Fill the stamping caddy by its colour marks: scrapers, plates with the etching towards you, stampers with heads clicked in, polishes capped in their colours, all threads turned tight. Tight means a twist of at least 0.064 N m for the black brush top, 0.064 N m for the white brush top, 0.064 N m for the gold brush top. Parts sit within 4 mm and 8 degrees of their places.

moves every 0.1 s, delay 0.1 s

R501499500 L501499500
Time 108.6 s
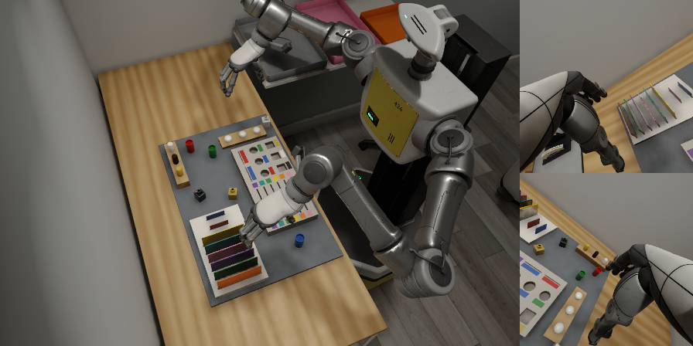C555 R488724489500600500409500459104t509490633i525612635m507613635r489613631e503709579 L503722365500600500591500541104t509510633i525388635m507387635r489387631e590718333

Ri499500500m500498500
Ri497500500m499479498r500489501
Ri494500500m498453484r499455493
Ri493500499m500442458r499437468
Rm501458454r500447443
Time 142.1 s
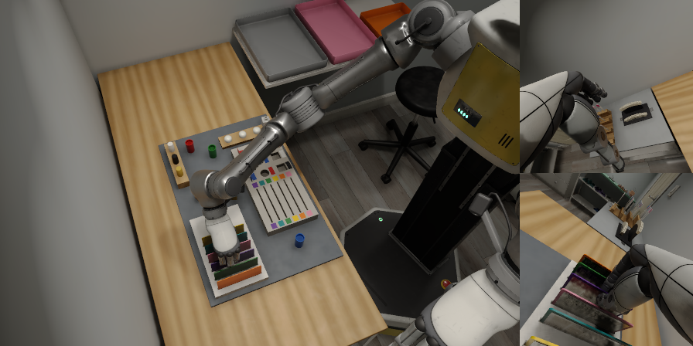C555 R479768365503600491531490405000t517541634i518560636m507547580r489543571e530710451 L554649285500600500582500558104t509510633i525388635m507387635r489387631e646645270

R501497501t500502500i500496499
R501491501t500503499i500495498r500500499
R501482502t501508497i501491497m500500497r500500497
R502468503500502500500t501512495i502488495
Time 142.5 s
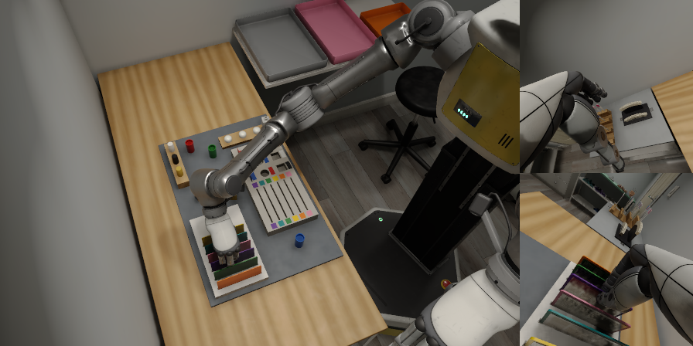C555 R479765365503600491531490405000t517542635i518557636m507547580r489543571e530710452 L554649285500600500582500558104t509510633i525388635m507387635r489387631e646645270

R504457506501505500500t501511496m500500496r500500497
R507456513500511500500t501512496i502488496m500500497r500500497
R511464521500518500500t501512496m500500497r500500497
R515478530500527499500t501511496m500500497r500500497
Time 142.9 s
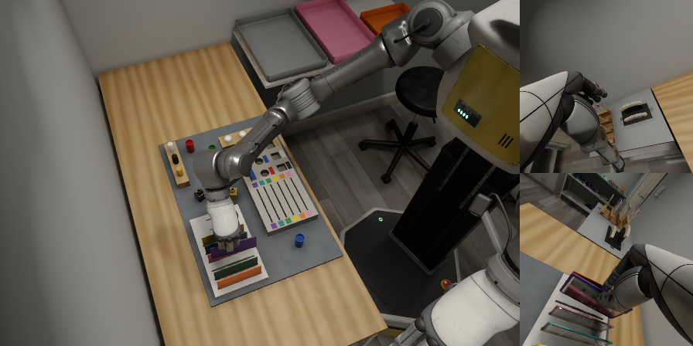C555 R480749369502600491520491402000t517543634i518557636m507547575r489543567e529709460 L554649285500600500582500558104t509510633i525388635m507387635r489387631e646645270

R518490536500533499500t501512496m500500497r500501497e533530541
R521497541500538500500t501512496m500500497r500501497e544536537
R522499543500541500500t501512496m500500497r500501497e551537529
R523500543500542500500t501512496m500500497e555535519
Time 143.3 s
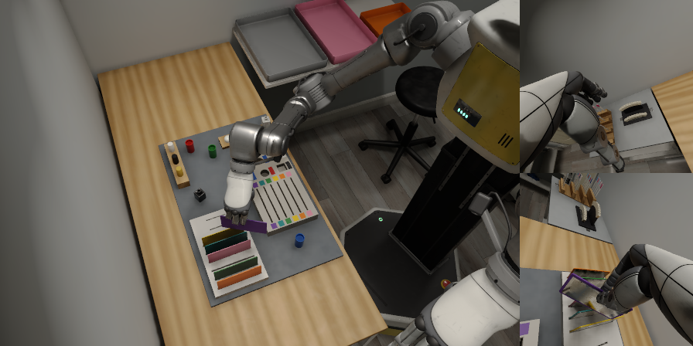C555 R488744384497600492470491405000t517542634i518556636m507547571r489544563e542721478 L554649285500600500582500558104t509510633i525388635m507387635r489387631e646645270

R522501543500542500500t501512496m500501497r500501498e556532509
R522501542500541500500t501512496e554529500
R520501540501538500500t501512496r500502499
R517503533501532500500t501512496
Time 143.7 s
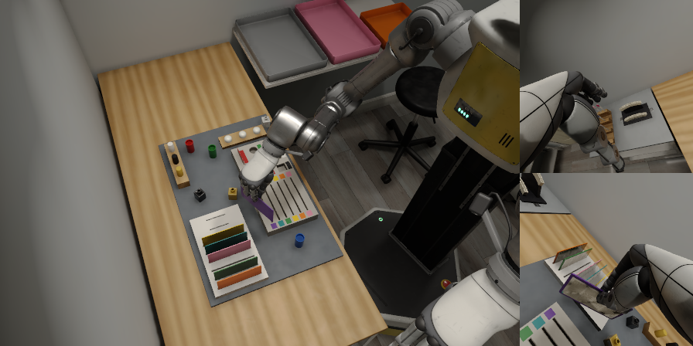C555 R497744402493599493422490439000t517542634i518556636m507548568r489545561e566734483 L554649285500600500582500558104t509510633i525388635m507387635r489387631e646645270

R513505526501525500500t501512496
R509511517502517500500t501512496
R506516510502510500500t501512496
R503520505t501512496
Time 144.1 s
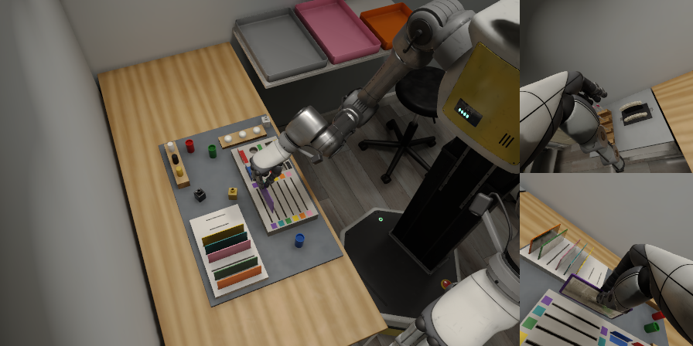C555 R502747411491599496406490467000t517542634i518556636m507548568r489547560e580740481 L554649285500600500582500558104t509510633i525388635m507387635r489387631e646645270

R502520502t501512496
R501515501t501512496
R501509501500500500500t501512496
R501504501t501512496
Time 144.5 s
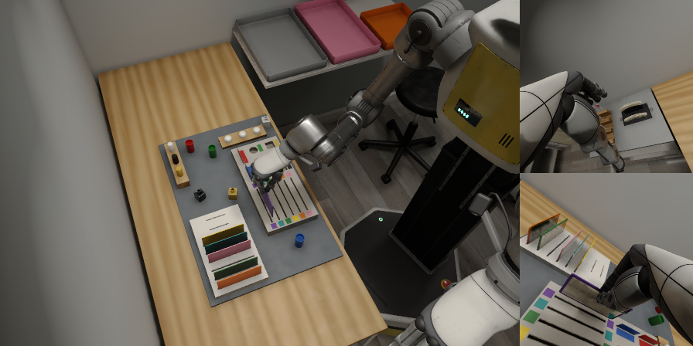C555 R502755412491600497405491469000t517542634i518556636m507548568r489547560e585741481 L554649285500600500582500558104t509510633i525388635m507387635r489387631e646645270

Rt501512496
Rt501512496
Rt501512496
Rt501512496
R501502500t501512496
R501505500500500501500t501512496
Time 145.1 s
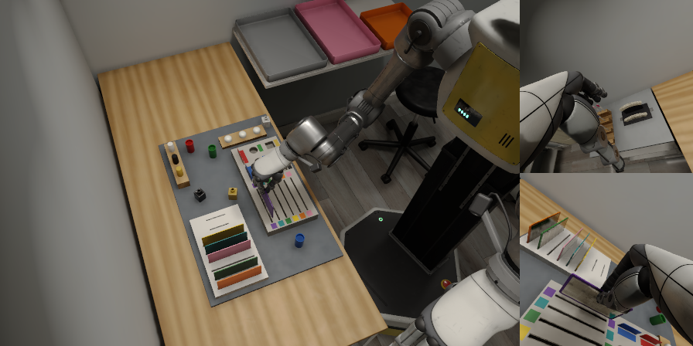C555 R502755412491600497405491469000t517542634i518556636m507548568r489547560e586741481 L554649285500600500582500558104t509510633i525388635m507387635r489387631e646645270

R500508501t501512496
R500508501t501512496
R501507501t501512496
R501506501t501512496
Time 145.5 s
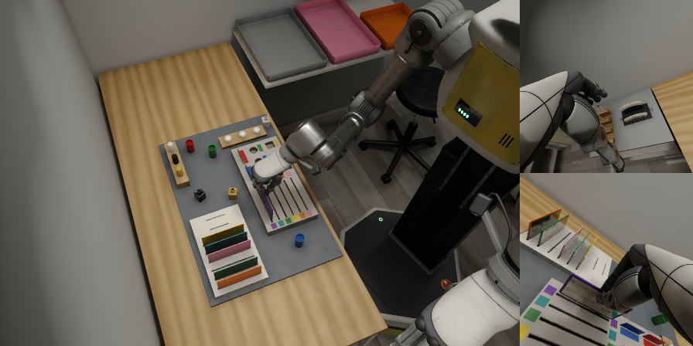C555 R502759412490599497406490469000t517542634i518556636m507548568r489547560e587742482 L554649285500600500582500558104t509510633i525388635m507387635r489387631e646645270

R501505501t501512496
R501504501t501512496
R501504501t501512496
R500504500t501512496
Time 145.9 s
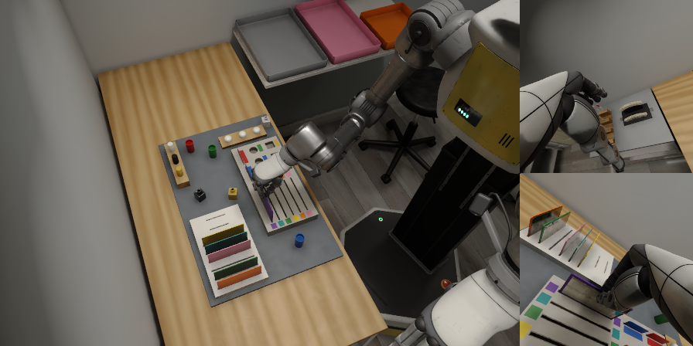C555 R502761412490599497406490469000t517542634i518556636m507548568r489547560e588742482 L554649285500600500582500558104t509510633i525388635m507387635r489387631e646645270

Rt501512496
R501500501t501512496
Rt501512496
Rt501512496
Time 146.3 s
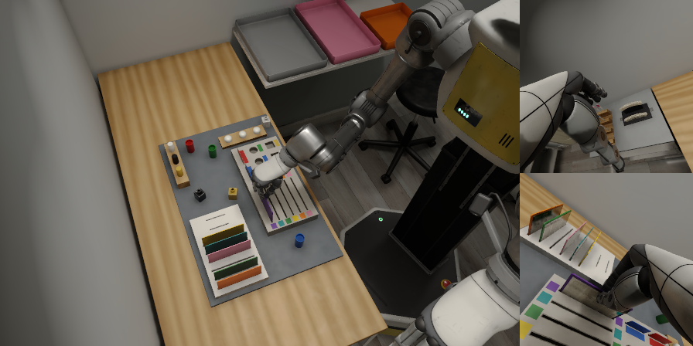C555 R502763412490599497406490469000t517542634i518556636m507548568r489547560e589742482 L554649285500600500582500558104t509510633i525388635m507387635r489387631e646645270

R500500501t501509497i502491497
R500505501t500503499i500497499
R501509501t500499500i500501500
R501510501
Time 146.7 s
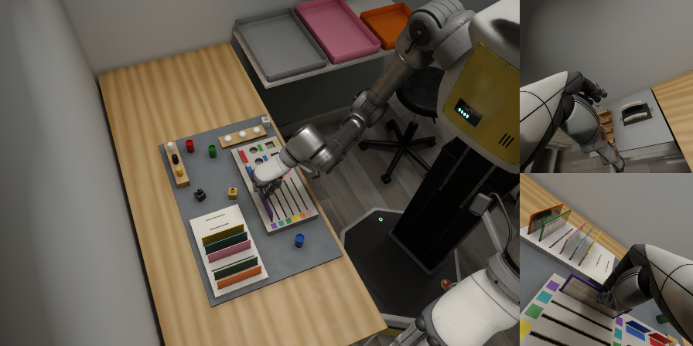C555 R502763412490599497406490469000t517542634i518557636m507548568r489547560e589742482 L554649285500600500582500558104t509510633i525388635m507387635r489387631e646645270

R501508500t500499500i500501500
hold
Rt500497500i500503500
R500496501t499495500i499507500m500499503r500499503
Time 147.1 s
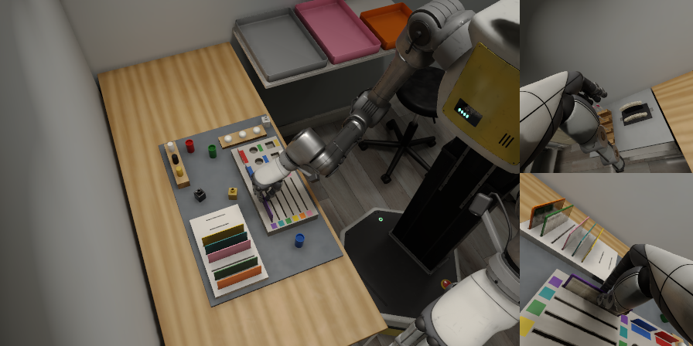C555 R502767412490599497406490469000t517540634i518558636m507548568r489547560e590742482 L554649285500600500582500558104t509510633i525388635m507387635r489387631e646645270

R500491501m500500505r500499505
R500480500t500498500i499504500m500497506r500499506e489498501
R499472499500497500500m500499507r500499506e482496501
R494474493500488500500t500501500r500499505
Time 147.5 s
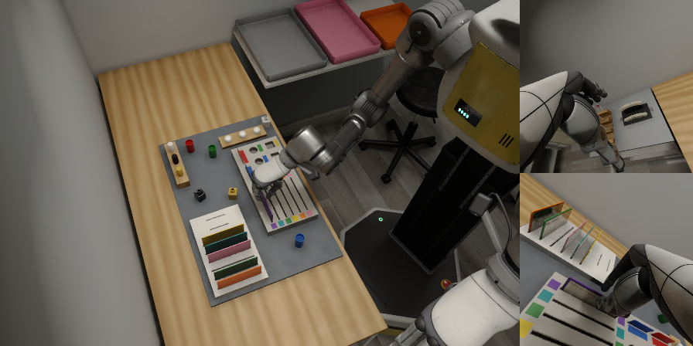C555 R502763412490599497406490469004t516536634i517564636m507547573r489546565e589742482 L554649285500600500582500558104t509510633i525388635m507387635r489387631e646645270

R487482485500479500500m499501504r500498504
R480491477500469500500
R476497472500462499500m500500502
R475499470500458499500m500500502
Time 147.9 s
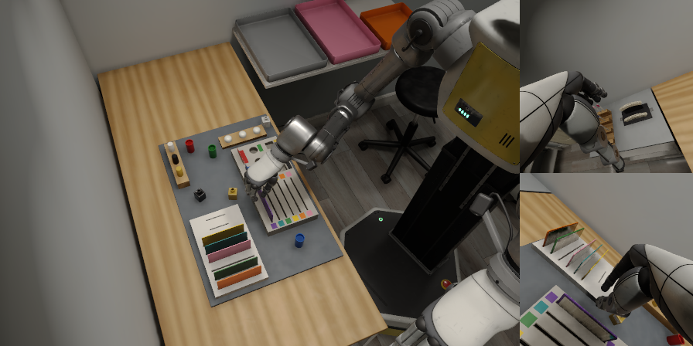C555 R497755405491599495418490443003t516536634i517564636m507547578r489544571e574737487 L555649285500600500582500558104t509510633i525388635m507387635r489387631e646645270

R474499470499457499500
R474498470499458499500
R474498470499459499500e439457478
R474498470499459499500e446460461
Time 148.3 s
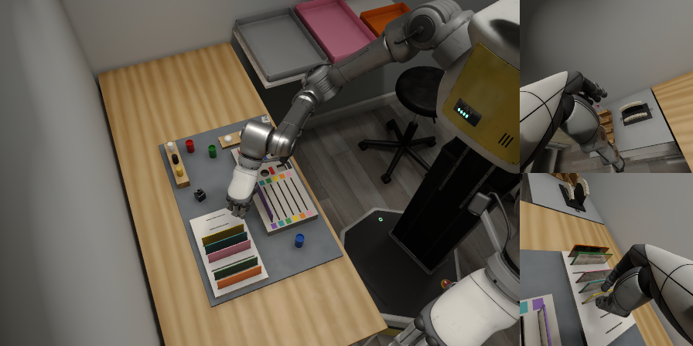C555 R486756392497600493466492406003t516537634i517564636m507547580r489543571e546720490 L554649285500600500582500558104t509510633i525388635m507387635r489387631e646645270

R475498470498461499500e454463448
R480501475498468500500
R487508483499477500500
R494517492500488500500
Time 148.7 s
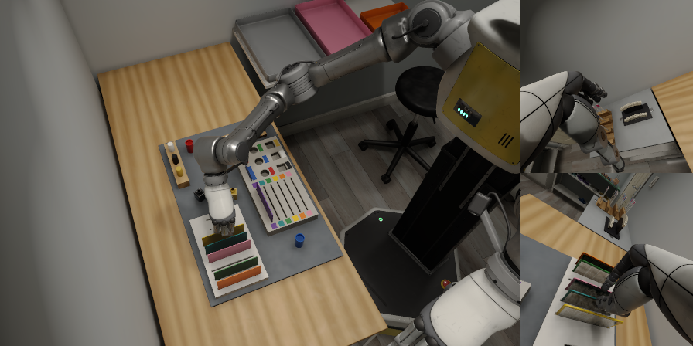C555 R475756380502600491520491402003t516537634i517564636m507547580r489543571e527705472 L554649285500600500582500558104t509510633i525388635m507387635r489387631e646645270

R499523498500496500500
R501521501500499501500
R501515501
R501507501
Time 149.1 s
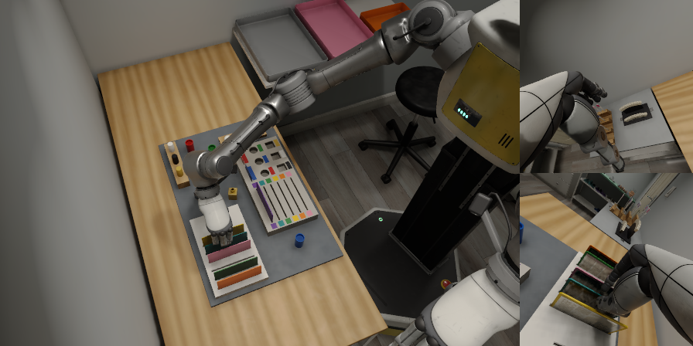C555 R474765378504600491531491405003t516537634i517564636m507547580r489543571e525705463 L554649285500600500582500558104t509510633i525388635m507387635r489387631e646644270

hold
hold
hold
R501500500t501504500i501495500
R501501500500501499500t501505500i501494500
